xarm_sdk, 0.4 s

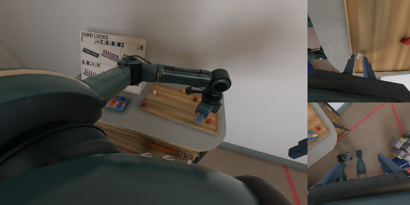R 343 -176 1032, 0 0 -100, 0 -100 0, 110. L 471 87 827, 0 0 -100, 100 1 0, 24. Base. Head 40 48. Camera 90 50 1281, 52 43 -74, 64 -77 0
right.set_servo_cartesian([343.2, -176.4, 1031.8, -180.0, 0.0, 0.0])
right.set_gripper_position(850)
left.set_servo_cartesian([471.2, 86.9, 826.6, -179.8, 0.2, 90.3])
left.set_gripper_position(185)
base.move(0.0, 0.0, 0.0)
head.move(39.6, 48.0)

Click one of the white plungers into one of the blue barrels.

left.set_servo_cartesian([474.5, 89.3, 814.3, -179.8, 0.2, 89.3])
